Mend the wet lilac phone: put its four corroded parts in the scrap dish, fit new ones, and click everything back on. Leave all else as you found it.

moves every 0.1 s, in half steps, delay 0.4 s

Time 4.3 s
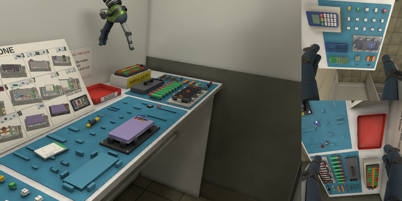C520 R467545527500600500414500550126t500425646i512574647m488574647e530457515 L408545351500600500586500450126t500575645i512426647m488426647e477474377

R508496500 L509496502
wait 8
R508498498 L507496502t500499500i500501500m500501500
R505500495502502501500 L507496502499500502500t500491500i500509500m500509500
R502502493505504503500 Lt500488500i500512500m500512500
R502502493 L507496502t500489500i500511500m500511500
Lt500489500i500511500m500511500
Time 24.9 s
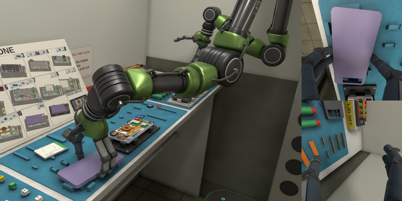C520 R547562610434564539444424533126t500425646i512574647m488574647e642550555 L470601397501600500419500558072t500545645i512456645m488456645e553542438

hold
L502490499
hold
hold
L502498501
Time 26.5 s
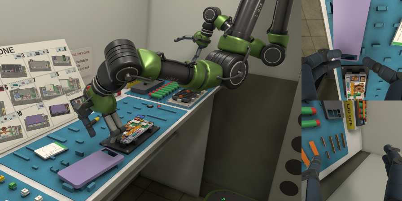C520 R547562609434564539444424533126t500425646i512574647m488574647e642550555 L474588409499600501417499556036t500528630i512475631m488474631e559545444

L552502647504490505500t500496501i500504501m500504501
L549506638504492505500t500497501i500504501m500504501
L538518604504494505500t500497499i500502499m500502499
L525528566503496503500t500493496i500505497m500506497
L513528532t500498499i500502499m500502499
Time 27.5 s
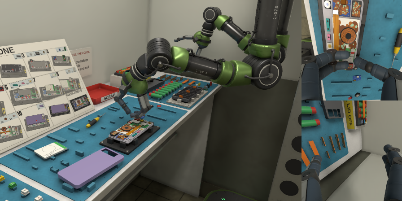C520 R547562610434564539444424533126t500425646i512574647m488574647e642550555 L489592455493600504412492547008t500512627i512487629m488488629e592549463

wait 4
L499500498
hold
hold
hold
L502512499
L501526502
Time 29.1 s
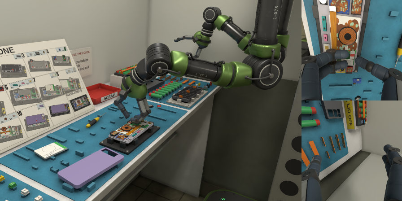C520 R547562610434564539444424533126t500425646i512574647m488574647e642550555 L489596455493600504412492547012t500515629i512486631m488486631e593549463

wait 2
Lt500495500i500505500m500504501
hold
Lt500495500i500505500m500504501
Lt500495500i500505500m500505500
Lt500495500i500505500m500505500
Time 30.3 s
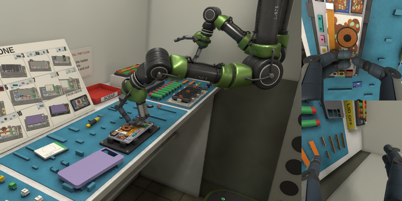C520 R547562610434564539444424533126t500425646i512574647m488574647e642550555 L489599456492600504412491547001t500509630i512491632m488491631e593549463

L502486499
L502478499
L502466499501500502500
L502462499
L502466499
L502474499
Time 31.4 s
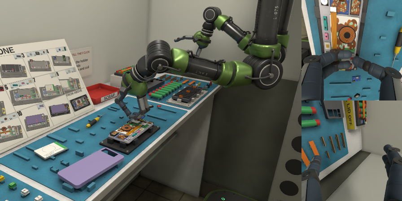C520 R547562610434564539444424533126t500425646i512574647m488574647e642550555 L489593456492600504412491547001t500509630i512492631m488492630e593549463

hold
L500494500t500491494i500507496m500506496
L499488496t500492495i500506496m500505497
L497482482500502500500t500493496i500506497
L491482459t500494496i500505497m500504498
L480486421500504500500
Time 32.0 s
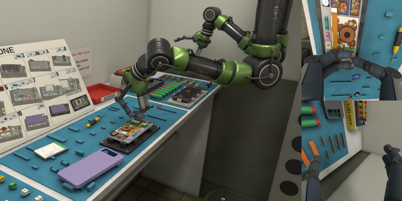C520 R547562610434564539444424533126t500425646i512574647m488574647e642550555 L489591456492600504412491547001t500509630i512492631m488492630e593549463

L467492385500506500500t500494497i500504498m500503498
L459494356500508500500
L455496340500510500500t500495497
L455498332500510500500
L454498330498510501500
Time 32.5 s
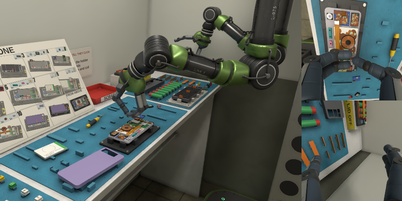C520 R548562610434564539444423533126t500425646i512574647m488574647e642550555 L487589449492600504413491548001t500509630i512492631m488492630e589549463

L454498330498510501500m500503499
L455498332498510501500
L457508340498510501500
L463522355500508500500
L475538397
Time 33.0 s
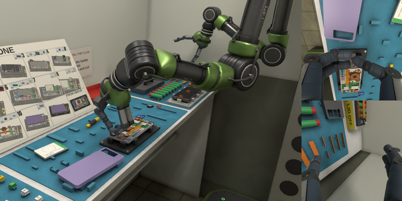C520 R547562610434564539444424533126t500425646i512574647m488574647e642550555 L478589418493600505416491553001t500509630i512492631m488492630e571549454

L488544441
L498538478
L501524496
hold
L502504501498500501500
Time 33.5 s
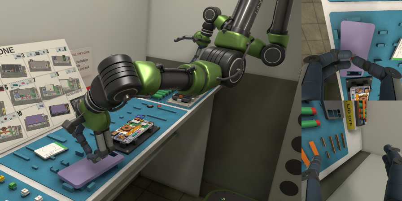C520 R547562609434564539444423533126t500425646i512574647m488574647e642550555 L470593390493600506419491558001t500509630i512492631m488492630e553541435

hold
hold
hold
hold
hold
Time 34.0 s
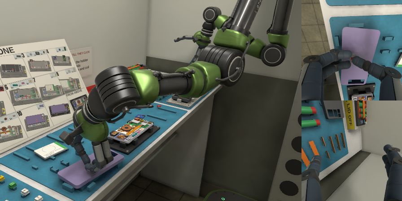C520 R547562610434564539444424533126t500425646i512574647m488574647e642550555 L470597389493600505419491558001t500509630i512492631m488492630e552540433

hold
L502496501i500503499
hold
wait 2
L503512503
L504524505
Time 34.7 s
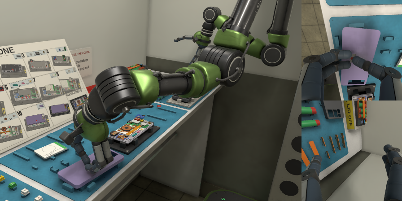C520 R547562610434564539444424533126t500425646i512574647m488574647e642550555 L470597389493600505419491558001t500509630i512492631m488492631e552540434

L504524505
L505516503
hold
hold
hold
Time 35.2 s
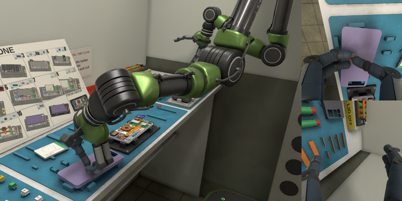C520 R547562610434564539444424533126t500425646i512574647m488574647e642550555 L470599389493600505419491558001t500509630i512492631m488491631e552540434

L502496499t500496498i500503499m500502499
Lt500499499i500501499m500501499
L502490499t500501500i500499500m500499500
L502482501t500502500i500498500m500498500
L502464501t500504500i500496500m500496500
L504448507t500505500i500495500m500495500
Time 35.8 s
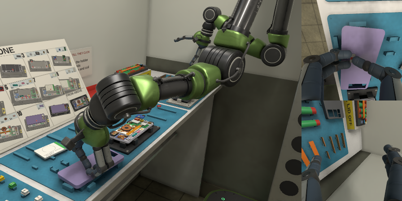C520 R547562610434564539444424533126t500425646i512574647m488574647e642550555 L470601390493600505419491558001t500509630i512492631m488491631e552540434

L516436535500498500500
L530432568500492500500
L549448607500488500500i500499499
L560468633499484498500
L567486649499484498500
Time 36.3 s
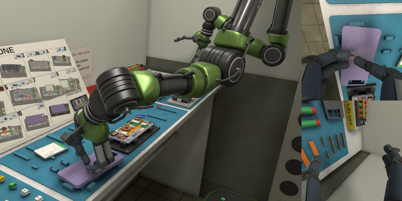C520 R547562609434564539444424533126t500425646i512574647m488574647e642550555 L470597390493600505419491558008t500513630i512488631m488488631e553540434

L569494655499482498500
L568500651500482500500
L563506642500484500500
L549518607500488500500
L532528568
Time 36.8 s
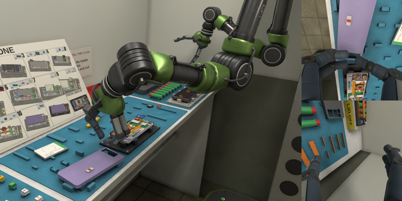C520 R547562610434564539444424533126t500425646i512574647m488574647e642550555 L478588408493600504415492552012t500515630i512486630m488486631e565547448

L517528532502496499500
L508520512
hold
L502504501
hold
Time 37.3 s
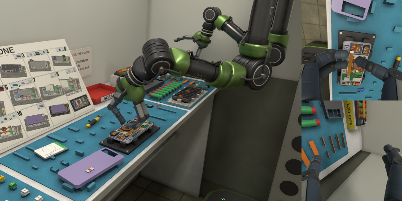C520 R548562610434564539444423533126t500425646i512574647m488574647e642550555 L489590433493600502410493543012t500515630i512486630m488486631e584550462

hold
hold
hold
hold
L499500498
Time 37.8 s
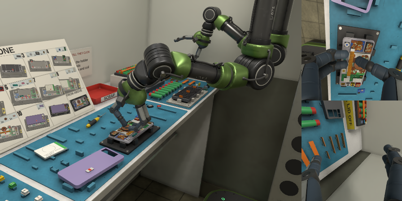C520 R547562610434564539444424533126t500425646i512574647m488574647e642550555 L489593435494600503410493543012t500515630i512486630m488486631e586550463

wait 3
L502512499
L501526498500498500500
L500534500
L500532500
L500522500
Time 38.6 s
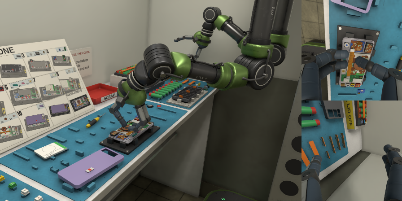C520 R547562610434564539444424533126t500425646i512574647m488574647e642550555 L489593435494600503410493543012t500515630i512486630m488486631e586550463

L502512499
hold
hold
hold
Lt500495500i500505500m500505500
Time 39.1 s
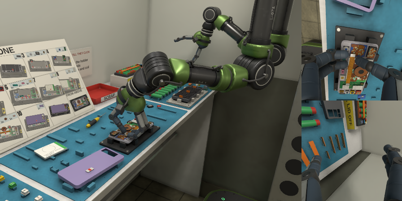C520 R547562610434564539444424533126t500425646i512574647m488574647e642550555 L489599434494600503409493542012t500515630i512486630m488486631e586550463

hold
Lt500495500m500505500
Lt500495500i500505500m500505500
Lt500500499i500505500m500501500
Li500502500m500500499
Lt500497498i500502499m500503498
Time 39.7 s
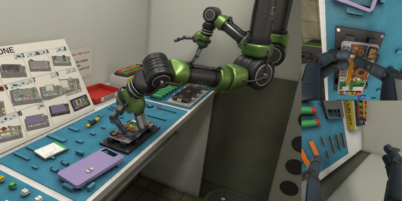C520 R547562610434564539444424533126t500425646i512574647m488574647e642550555 L489599434494600503409493542004t500511630i512490630m488490631e586550463

Lt500493496i500503497m500505497
Lt500491495i500505496m500506497
Li500506496
hold
Lt500493496
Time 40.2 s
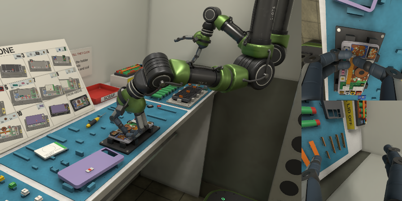C520 R547562610434564539444424533126t500425646i512574647m488574647e642550555 L489599434494600503409493542001t500510629i512492631m488492630e586550463

L504496499
L502492499
L502486501
L502478501i500508496
L502468499m500501500
L504462499t500493496
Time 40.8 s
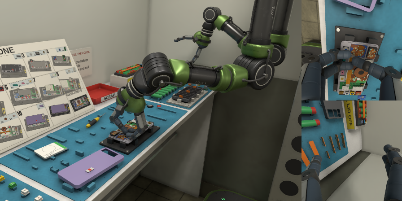C520 R547562610434564539444424533126t500425646i512574647m488574647e642550555 L489599434494600503409493542000t500509629i512491631m488497628e586550463

L502464499
L502472499t500493496i500509495
hold
L502492499
hold
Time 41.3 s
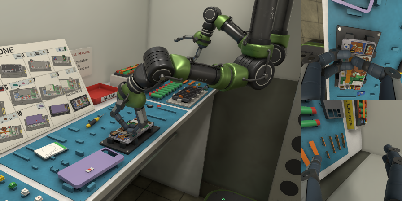C520 R548562610434564539444423533126t500425646i512574647m488574647e642550555 L489594434494600503409493542000t500508629i512490631m488497628e586550463

hold
hold
L502492499
L499486498t500495497i500508496
L491482484500502500500t500495498i500507496m500500501
L480482464t500496498m500499501
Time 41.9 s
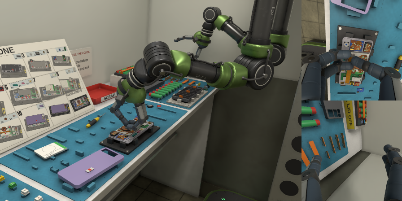C520 R547562610434564539444423533126t500425646i512574647m488574647e642550555 L489592434494600503409493542000t500508629i512490632m488497628e585550462

L458486431500506500500
L436490400500508500500
L420494373500510500500
L412496359498512501500t500497498
L408496351498512501500m500499500
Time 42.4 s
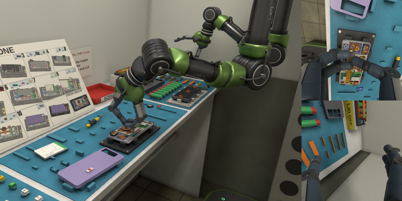C520 R547562610434564539444424533126t500425646i512574647m488574647e642550555 L487589432494600503410493543000t500508629i512490632m488496629e583550461

L410498351498512501500
L414508358500512500500
L422520372498510501500
L445534409
L471542448
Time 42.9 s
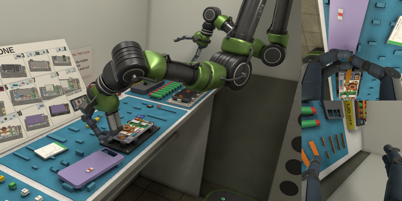C520 R547562610434564539444424533126t500425646i512574647m488574647e642550555 L471589407494600503413493549000t500508629i512490631m488496629e562546447

L491538482
L499526496
hold
hold
hold
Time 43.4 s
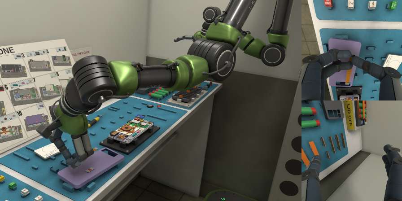C520 R547562609434564539444424532126t500425646i512574647m488574647e642550555 L459594387495600503416494553000t500508629i512491631m488495629e544536430

hold
hold
hold
hold
hold
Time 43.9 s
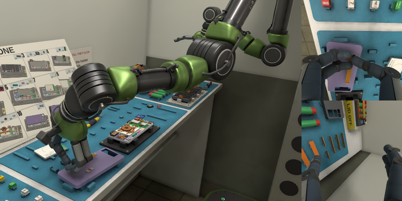C520 R547562610434564539444424533126t500425646i512574647m488574647e642550555 L458597387494600503416494553000t500508629i512491631m488495629e544535430

L505498503
hold
hold
L502496501
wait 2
L500510500502500501500
L498520501
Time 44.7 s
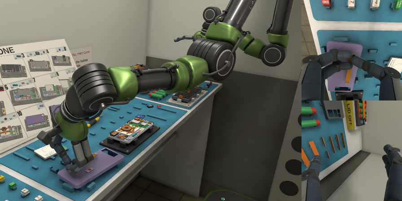C520 R547562610434564539444424533126t500425646i512574647m488574647e642550555 L459597387494600503416494553000t500508629i512491631m488495629e544535430

L498520499
hold
hold
L502500501
hold
hold
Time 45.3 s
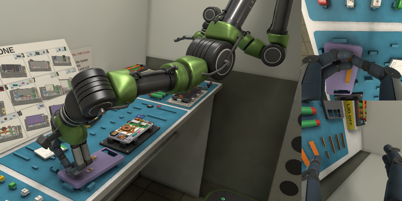C520 R547562609434564539444424533126t500425646i512574647m488574647e642550555 L458600387494600504416493553000t500508629i512491631m488495629e543535429

hold
Li500505497
L502496501t500499499i500502499
L502490501t500501500i500499500
L502482501t500502500i500498500m500498500
L502464501t500503500i500496500m500496500
L506448507t500510500i500491500m500489501
L520436536498508501500t500515500i500487499m500483501
